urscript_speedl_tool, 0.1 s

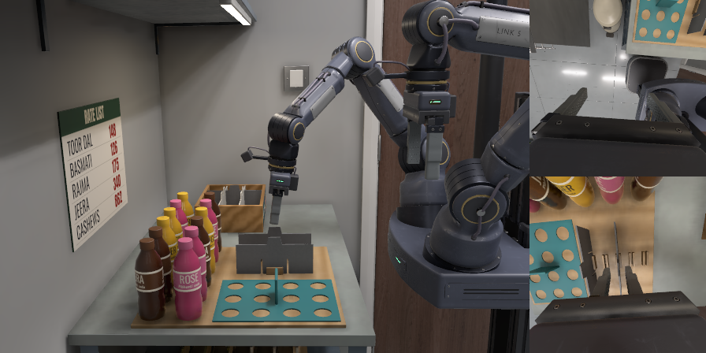R 17 384 1206, -14 99 0, 3 0 100, 26. L 258 174 824, 0 100 0, 5 0 100, 110. Base. Camera 510, 0 23 97, 100 2 0

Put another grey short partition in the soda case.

speedl(in_tool([-0.006, 0.000, 0.047, 0.00, 0.00, 0.00]), a=5) # right
rq_move(194) # right
speedl(in_tool([0.000, 0.000, 0.000, 0.00, 0.00, 0.00]), a=5) # left
rq_move(0) # left
set_base([0.000, 0.000, 0.00])
